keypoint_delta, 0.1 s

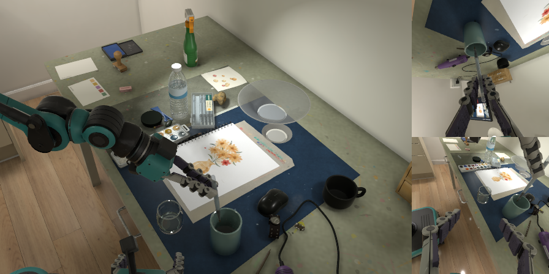R -110 722 405, 2 64 77, 100 1 -3, 92. L 4 652 534, 78 62 -7, 9 0 100, 10. Camera 868, 0 69 73, 100 0 0

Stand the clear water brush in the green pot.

R500500500 L500542501498500495499500504
